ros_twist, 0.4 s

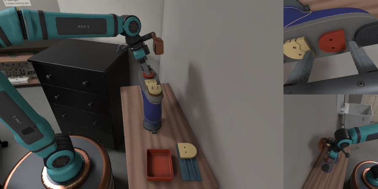R 541 158 255, 35 -2 -94, 3 100 -1, 65. Camera 389 -580 672, 14 78 -61, 99 -17 0

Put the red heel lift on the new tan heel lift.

twist: {linear: {x: 0.007, y: -0.001, z: -0.015}, angular: {x: 0.00, y: 0.00, z: 0.00}}
gripper: {position: 0.065}
